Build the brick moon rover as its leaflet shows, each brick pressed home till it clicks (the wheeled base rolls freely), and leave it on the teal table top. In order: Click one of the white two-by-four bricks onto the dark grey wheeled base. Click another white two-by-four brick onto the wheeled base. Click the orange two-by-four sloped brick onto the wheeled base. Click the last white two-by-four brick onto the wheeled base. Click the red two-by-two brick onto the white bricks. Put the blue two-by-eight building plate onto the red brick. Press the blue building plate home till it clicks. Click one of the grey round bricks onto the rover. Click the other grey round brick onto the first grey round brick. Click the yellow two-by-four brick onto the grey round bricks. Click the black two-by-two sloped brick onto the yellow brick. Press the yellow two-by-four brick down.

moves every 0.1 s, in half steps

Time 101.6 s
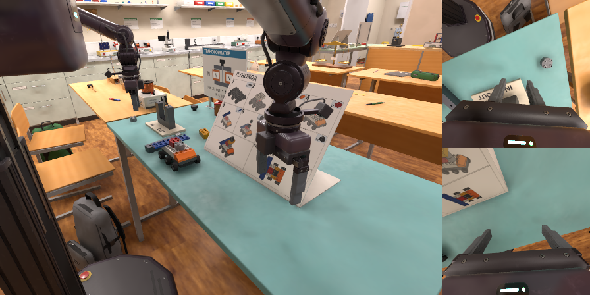C526 R527574359500600500538500407110e493476300 L404578519500600499479501598044e341473504

L437514589502464500500e489506489
L446522576502470500500
L467530546502482500500
L486532516
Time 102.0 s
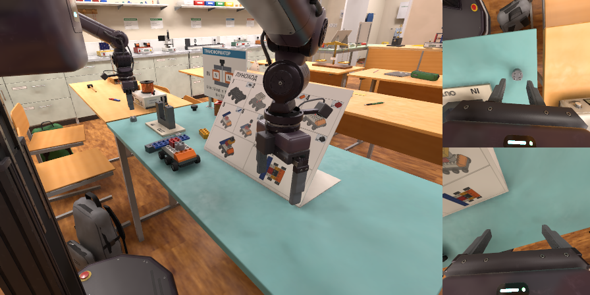C526 R527573359500600500538500407110e493476300 L393583536501600500458501591044e340473503

L498520502
hold
hold
hold
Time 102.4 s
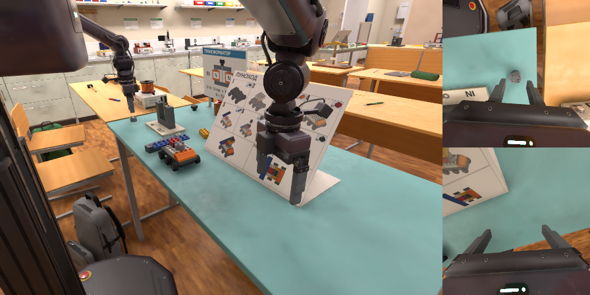C526 R527574359500600500538500407110e493476300 L393586537500600500458500591044e341473504

L498498498
hold
L500498496500498500500
L502498496
hold
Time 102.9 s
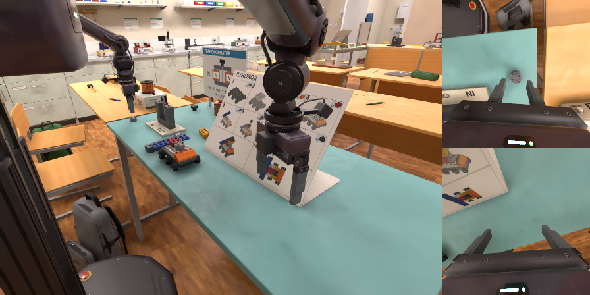C526 R527574359500600500538500407110e493476300 L393586536500600500457500590044e341473504

hold
hold
L500508498
L500520498
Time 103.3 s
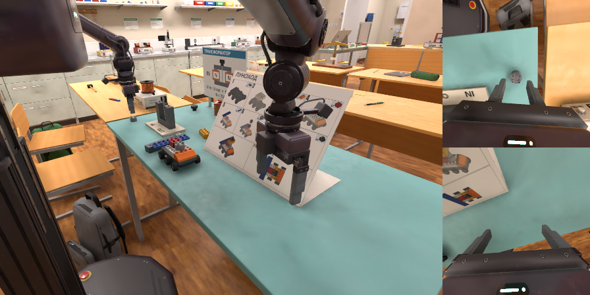C526 R527574359500600500538500407110e493476300 L393588536500600500457500590044e342473504

L498532498
L498538498
L498532498
L500522498500500500460
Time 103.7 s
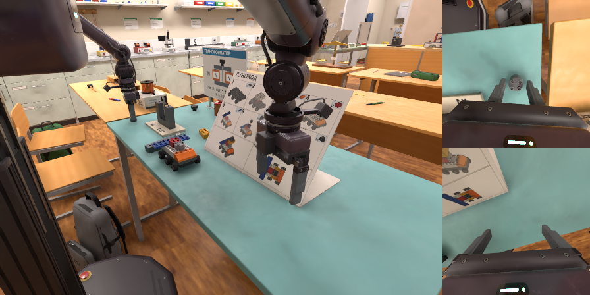C526 R527574359500600500538500407110e493476300 L393595536500600500457500590044e347474508

L500510498500500500460
L498502496500502500460
L498498498500500500462
hold
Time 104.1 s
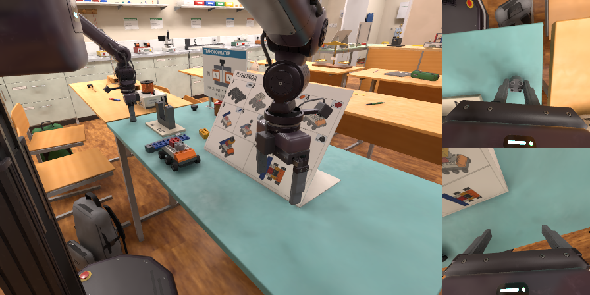C526 R527574359500600500538500407110e493476300 L393596536500600499457500590030e348474508

hold
L500496498
L500480498
L501460494502502500500
L514438476500508500500
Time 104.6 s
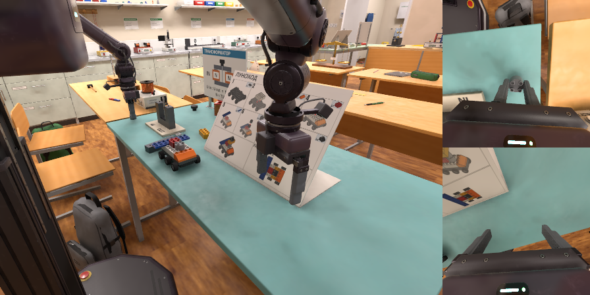C526 R527574359500600500538500407110e493476300 L393592536500600500458500591030e345473506

L527426455500516500500
L545442429500526500500
L561464409500534500500
L568478400500538500500
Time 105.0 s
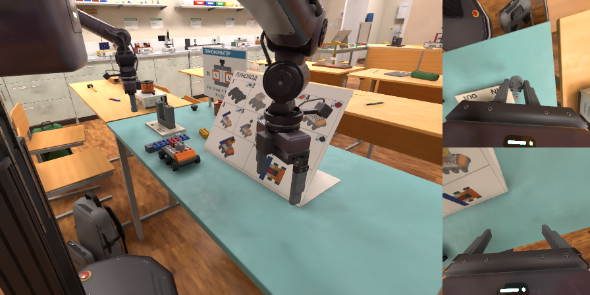C526 R527573358500600500538500407110e493476300 L403580522500600500476500597030e342472504

L568484398498538500500
L567486396498538500500
L567488396500538500500
L568488398500538500500
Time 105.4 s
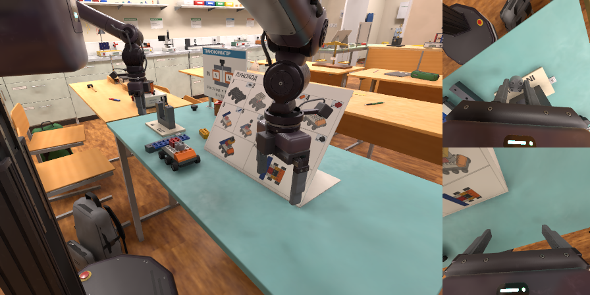C526 R527574359500600500538500407110e493476300 L417577502500600500501500600030e354472512

L566488398500538500500
L566488398500538500500e630508534
L568486398500538500500e647504524
L568486398500538500500e656504509
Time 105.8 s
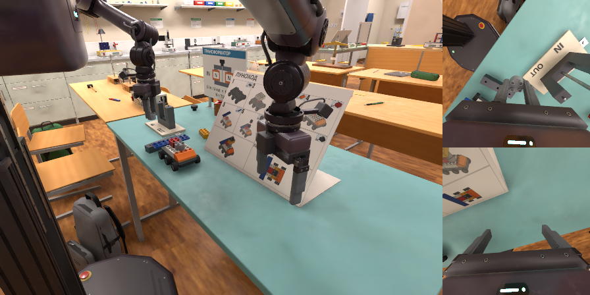C526 R527574359500600500538500407110e493476300 L434574477500600501534499594030e382474519

L567488396498538500500e660502489
L568486398498538500500e654504469
L568486398500538500500e646506456
L565488396500538498500e638496441
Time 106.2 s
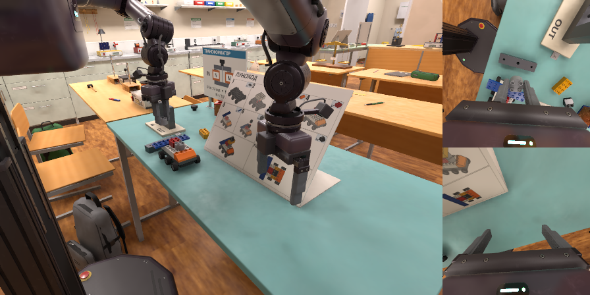C526 R527574358500600500538500407110e493476300 L449571454499600500560500580030e417475513

L566488398500538498500e629482426
L562496407500536500500e610486420
L552508418498532500500e581500429
L531522450498520498500
